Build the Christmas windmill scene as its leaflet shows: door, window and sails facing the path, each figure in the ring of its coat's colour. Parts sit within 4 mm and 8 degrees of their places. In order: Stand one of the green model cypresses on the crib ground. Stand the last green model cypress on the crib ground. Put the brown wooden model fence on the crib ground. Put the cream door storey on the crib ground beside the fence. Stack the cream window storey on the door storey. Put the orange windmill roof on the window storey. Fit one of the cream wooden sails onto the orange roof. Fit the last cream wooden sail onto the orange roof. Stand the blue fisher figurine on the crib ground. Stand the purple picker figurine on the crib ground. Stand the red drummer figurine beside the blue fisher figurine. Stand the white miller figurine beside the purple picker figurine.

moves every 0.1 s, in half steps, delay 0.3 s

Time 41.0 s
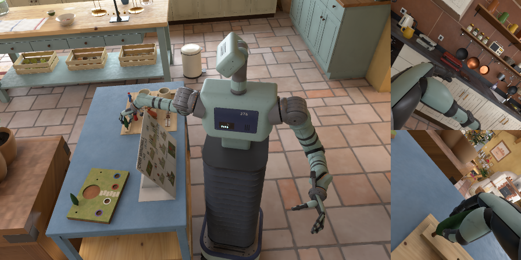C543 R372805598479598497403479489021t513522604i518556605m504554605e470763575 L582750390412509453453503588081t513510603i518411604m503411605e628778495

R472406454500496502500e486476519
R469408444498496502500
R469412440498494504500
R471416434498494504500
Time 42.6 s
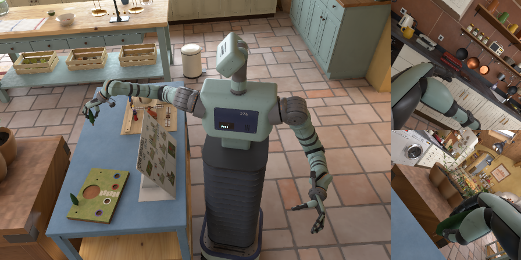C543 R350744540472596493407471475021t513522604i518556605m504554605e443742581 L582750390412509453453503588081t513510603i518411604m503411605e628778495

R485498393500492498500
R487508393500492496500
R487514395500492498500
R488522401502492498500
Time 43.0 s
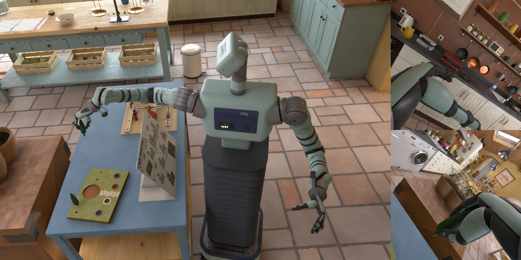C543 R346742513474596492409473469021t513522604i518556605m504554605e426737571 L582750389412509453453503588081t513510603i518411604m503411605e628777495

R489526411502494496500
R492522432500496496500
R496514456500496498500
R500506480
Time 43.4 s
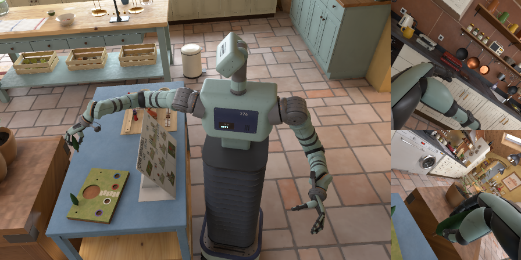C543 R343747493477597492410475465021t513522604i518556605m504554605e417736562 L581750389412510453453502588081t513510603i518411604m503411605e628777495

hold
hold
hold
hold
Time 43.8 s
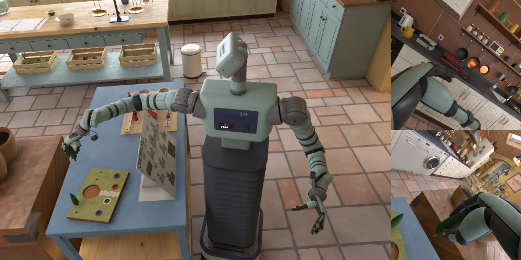C543 R341750485479597492410477463021t513522604i518556605m504554605e413735555 L581750389412510453453502588081t513510603i518411604m503411605e628777495

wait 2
R504498500
hold
R504496500 L502498500
hold
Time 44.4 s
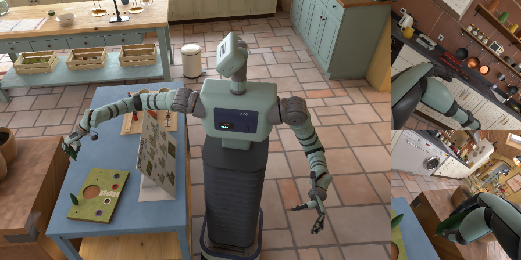C543 R342750485478597492410477463021t513522604i518556605m504554605e413735555 L581750389412510453453502588081t513510603i518411604m503411605e628777495

hold
Re499484508
Re496452522
Re492428525
Re494418523
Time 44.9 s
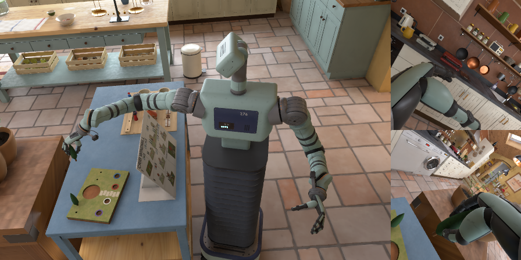C543 R342750485478597492410477463021t513522604i518556605m504554605e413735555 L581750389412510453453502588081t513510603i518411604m503411605e628777495

Re495416516
Re497420508 Le500500500
Re498424500
Re500440498
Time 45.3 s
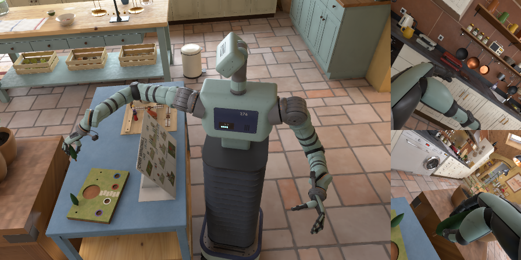C543 R342750485478597492410477463021t513522604i518556605m504554605e412721560 L581750389412509453453503588081t513510603i518411604m503411605e628777495

hold
hold
hold
R507492485e496512494
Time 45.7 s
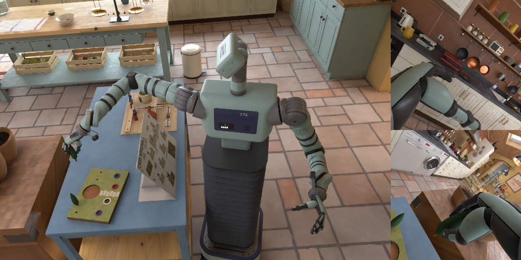C543 R342750485478597492410477463021t513522604i518556605m504554605e411705561 L581750389412510453453502588081t513510603i518411604m503411605e628778494

R516492469498500502500e491522487
R530506451498502504500t499510498m500496499e489540483
R541524438499502508500e486556473 Le500502500
R544542430497502508500e485542465
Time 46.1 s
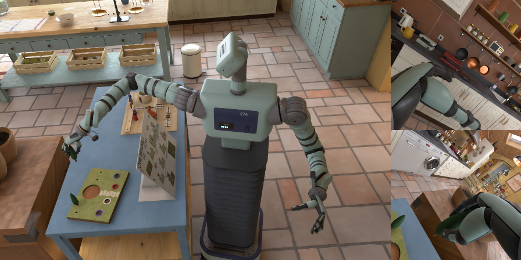C543 R343749482478597491410476463021t513522604i518556605m504554605e410707559 L581750389412509453453503588081t513510603i518411604m503411605e628777495

R543558432497502508500e482528457
R535568437496500504500e482524453
R523574442498498500500
R506580447502496496500
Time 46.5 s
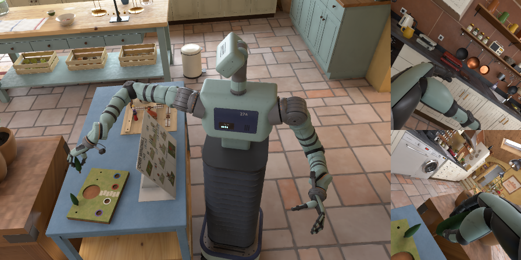C543 R352759468472595490411470465021t512522604i518555605m504555605e407716551 L581750389412510453453502588081t513510603i518411604m503411605e628778495

R490582453501496492500
R473582460503494488500t502511498
R457578465505494486500
R440570475505494486500
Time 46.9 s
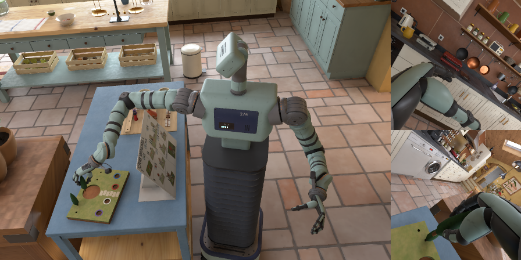C543 R353778455474596490411472464021t512522604i518555605m504555605e403725539 L581750389412510453453502588081t513510603i518411604m503411605e628778495

R430562484505494488500
R437546491503496492500
R448532498
R468526503
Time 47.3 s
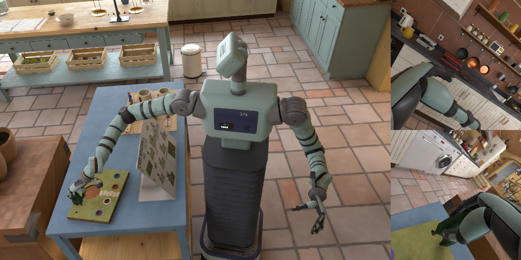C543 R343793449484598493410483459021t513522605i518555605m504555605e403733528 L581750389412510453453502588081t513510603i518411604m503411605e628778495

R488520505
R498510504500500500500
hold
hold
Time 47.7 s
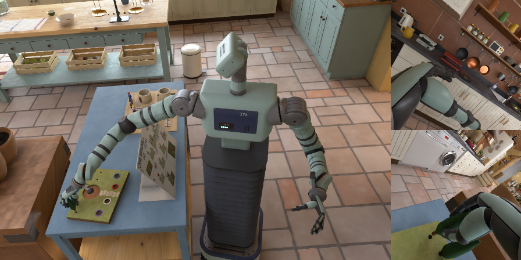C543 R333801448487599494410486458021t513522605i518555605m504555605e404739517 L581750389412510453453502588081t513510603i518411604m503411605e628778495

hold
hold
R500496504
R500494504
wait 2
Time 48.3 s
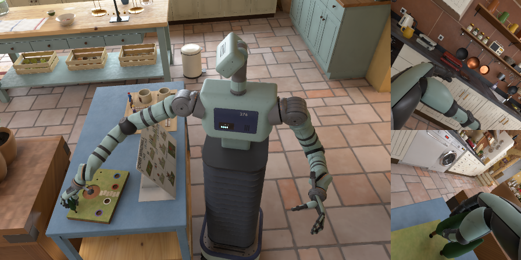C543 R333802449487599494410486458021t513522605i518555605m504555605e405740516 L581750389412510453453502588081t513510603i518411604m503411605e628778495

R502496502
hold
R502498500
R504504498502500500500
R504508498
R502510500502500500500
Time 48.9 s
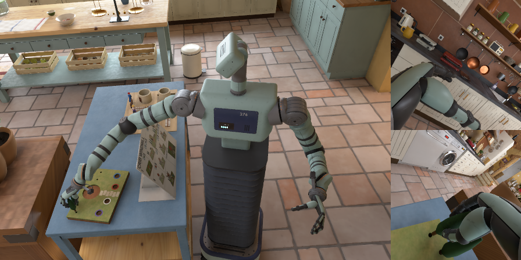C543 R333802449487599494410486458021t513522605i518555605m504555605e405740516 L581750389412510453453502588081t513510603i518411604m503411605e628778495

R502512502
R502510502
R502506502
hold
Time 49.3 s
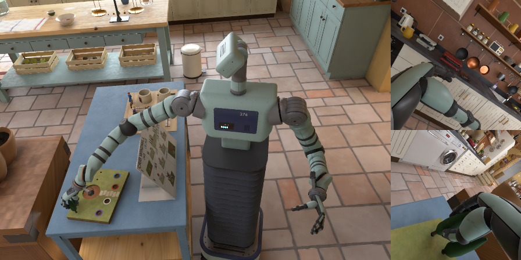C543 R333805449487599496410487458021t513522605i518555605m504555605e405741514 L581750389412510453453502588081t513510603i518411604m503411605e628778495

hold
hold
Rt500506498i500497499m500498499
R502496500t499500500i500499500m500499500
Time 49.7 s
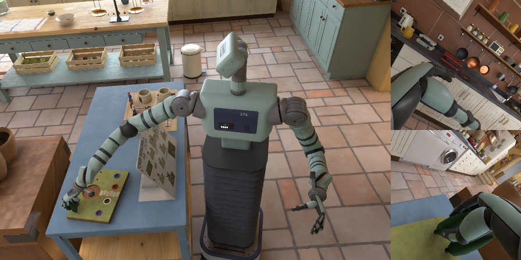C543 R333807449487599496410487458021t513522605i518555605m504555605e406742513 L581750389412510453453502588081t513510603i518411604m503411605e628778495

Rt500499500i500501500m500501500
Rt500498500i500502500m500502500
Rt500498500i500503500m500503500
Rt500497500i500503500m500503500
Rt500493500i500509501m500509500
Rt500492500i500509501m500510500
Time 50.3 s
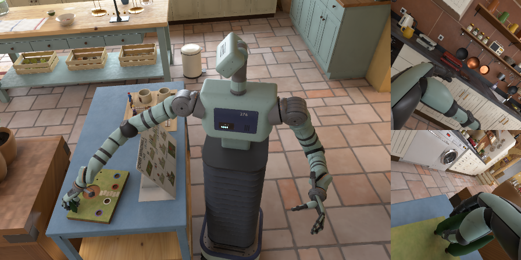C543 R333807449487599496410487458024t513520605i518557605m503556606e406742513 L581750389412510453453502588081t513510603i518411604m503411605e628778495

Ri500507500
hold
hold
hold
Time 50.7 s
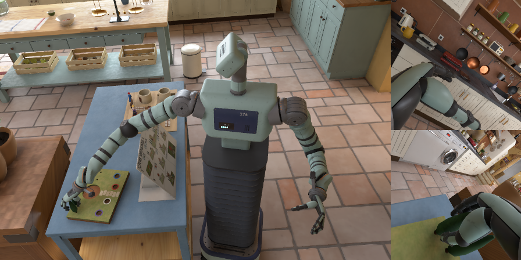C543 R333807449487599496410487458037t512514605i518564606m503563606e406742513 L581750389412510453453502588081t513510603i518411604m503411605e628778495

hold
hold
R502480502
R502462502
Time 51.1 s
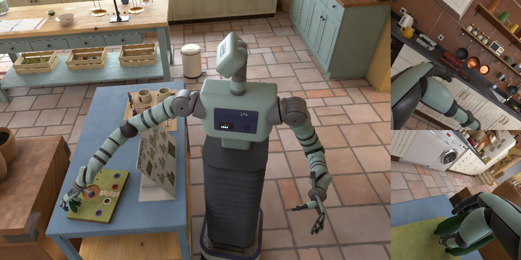C543 R333807449487599496410487458044t512511605i518567605m503567606e406742513 L581750389412510453453502588081t513510603i518411604m503411605e628778495

R502446500
R502436504t500501499i499499500
R499436518
R495444537500498502500t500502500i500498500m500498500
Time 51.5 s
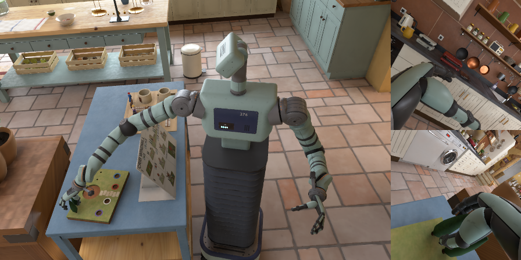C543 R333802449487599496410487458044t512511605i518567605m503567606e404739516 L581750389412510453453502588081t513510603i518411604m503411605e628778495

R489454563498496504500t500505500i500498500m500498499
R489464585496494504500t500502500m500497499
R492472597496492504500t500503500i500498500e500430576
R496480601497492506500t501506499i500495500m500497500
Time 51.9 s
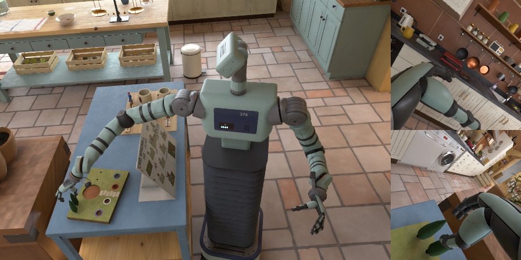C543 R332791453486599496411486457043t512512604i517566605m503567606e402732522 L581750389412510453453502588081t513510603i518411604m503411605e628778495

R500486600497494506500t500501500i500499500m500500501
R504488598497496506500t500505500i500497500m500499500
R505492592497496506500t500498500i500501500m500499500
R507496586497496506500t500499500i500499500m500499500
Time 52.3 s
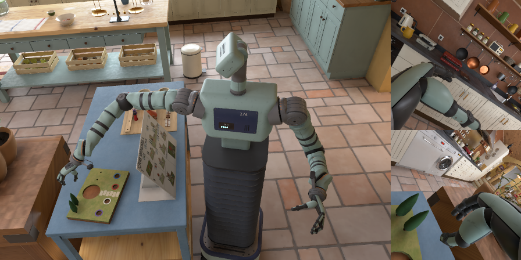C543 R330785476482598492414480453034t513517604i518563605m503564605e403715543 L581750389412510453453503588081t513510603i518411604m503411605e628778495

R505498566496498504500i500501500
R504498544
R502498522500500502500
hold
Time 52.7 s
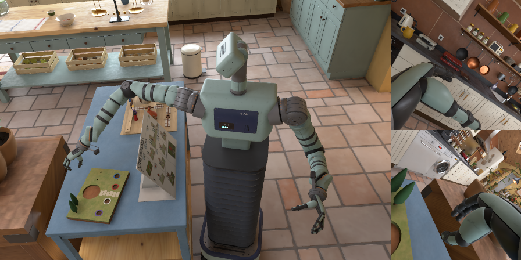C543 R331783493478597489417475450033t513517604i518562605m503563605e407712554 L582750389412509453453502588081t513510603i518411604m503411605e628778495

R502498500
hold
hold
hold
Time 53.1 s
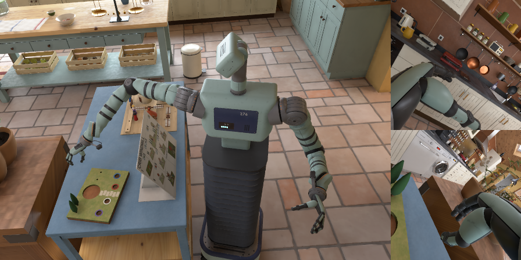C543 R331784500477596488417474450034t513517604i518563605m503563605e409712558 L581750389412510453453503588081t513510603i518411604m503411605e628778495

R504496498
hold
hold
hold
B497499500
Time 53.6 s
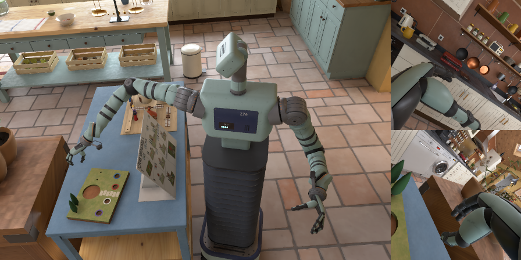C543 R331784499477596488417474450034t513517604i518563605m503563605e410712558 L581750389412510453453503588081t513510603i518411604m503411605e628778495

B486497500
B472494499
R503496514 B460491498
B451489497
B446488497
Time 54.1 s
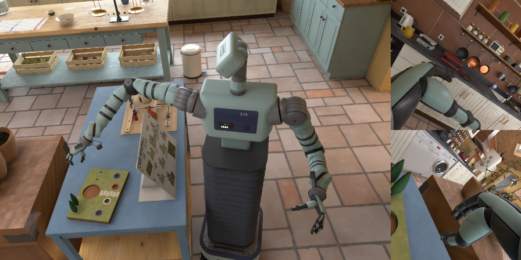C543 R331784502477597489417474450034t513517604i518563605m503563605e410712565 L581751391412510454453502588081t513510603i518411604m503411605e628778501

B446488498
B452489498
B461491498
B473494498
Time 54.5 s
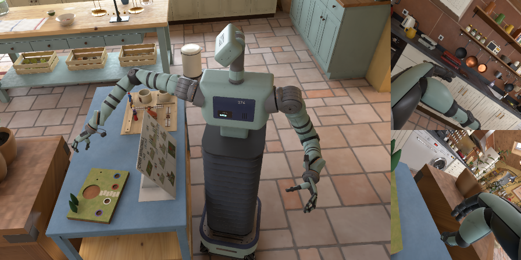C543 R331784529476596488417473451034t513517604i518563605m503563605e410712589 L581749417412509454454503589081t513510603i518411604m503411605e628778524

B487497499
hold
hold
hold
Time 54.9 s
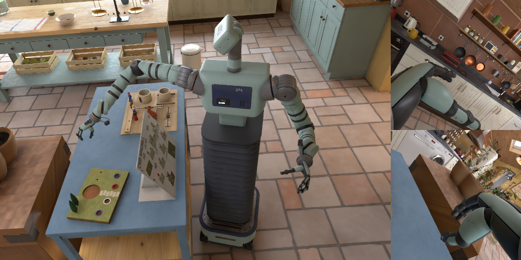C543 R331784545476596488417473452034t513517604i518563605m503563605e410713602 L580749432411509455455503589081t513510603i518411604m503411605e628778535

hold
hold
R502496504e502510504
Re511536515 L502498500
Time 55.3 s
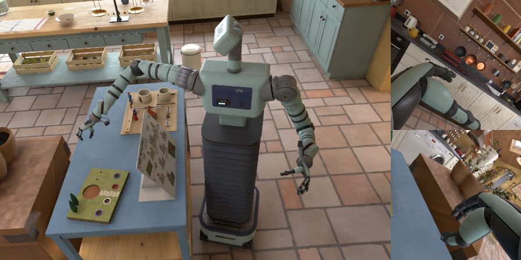C543 R331784544476596488417474451034t513517604i518563605m503563605e410712603 L580750430411510455455502589081t513510603i518411604m503411605e628778536

R502494496e520560522
Re526584518
Re533602509
Re535610493
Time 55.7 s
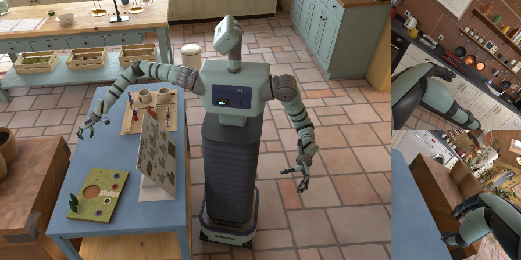C543 R331784545476596488417474452034t513517604i518563605m503563605e411716604 L580750432411509455455503589081t513510603i518411604m503411605e627778536

Re536614474
Re536612454
Re534606432
Re528592419
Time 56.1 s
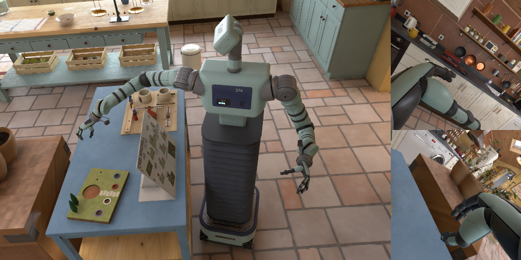C543 R331784545477597488417474451034t513517604i518563605m503563605e418737606 L580750431411510455455502589081t513510603i518411604m503411605e627778536

Re517556442
hold
R500496500
hold
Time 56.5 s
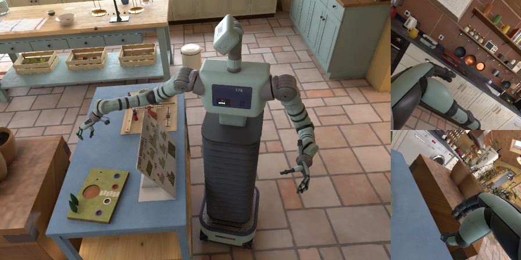C543 R331784545477596487417474451034t513517604i518563605m503563605e425760592 L580750431411510455455503589081t513510603i518411604m503411605e627778536

hold
R506494516t500501500i500499500m500499500
R511494535500498502500t500505500i500496500m500498500
R518496559t500501500i500499500m500499500
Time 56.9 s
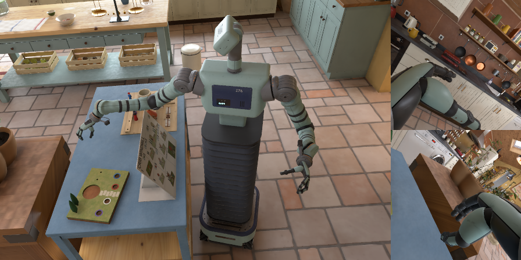C543 R331784545477596488417474451034t513517604i518563605m503563605e426762589 L580750431411510455455502589081t513510603i518411604m503411605e627778536

R522496580500496500500t500505500i500497500m500498500
R525502592500498498500t500501500i500499500m500499500e535494551
R525506598500502498500t500499500i500501500e539496547
R525508598502504498500t500498500i500500501m500499500e538494545
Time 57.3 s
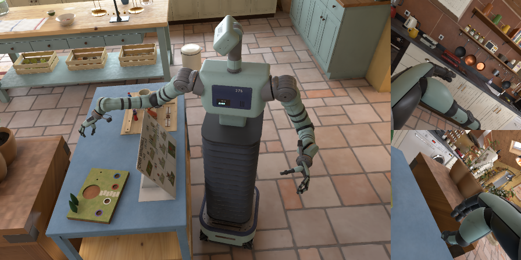C543 R334784555476596488417473450030t513519604i518561605m503562605e431761599 L580750431411510455455502589081t513510603i518411604m503411605e627778536

R527510596502508496500t500499500i500501500m500499500
R527514594501510494500t500504500i500497500
R527514594503512494500t500501500i500498499m500498500
R527514596503518492500t500502500i500496500m500499500
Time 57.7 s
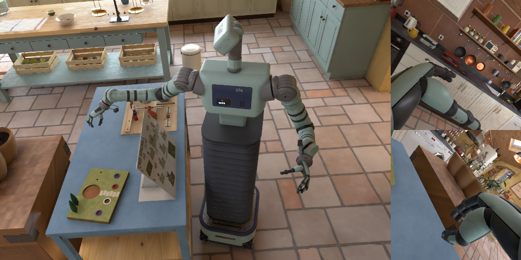C543 R340786577477597488416475452029t513519604i518561606m503560605e440760609 L580750432411509455455503589081t513510603i518411604m503411605e627778536

R529516594503520492500t500499500i500499500m500498500e531494525
R529516592503522492500t500503500i500498500m500499500e530496521
R531518593503524490500t500499500i500499500m499500500e528492521
R533518591503524490500t500503500i500497500m500499500e524492520
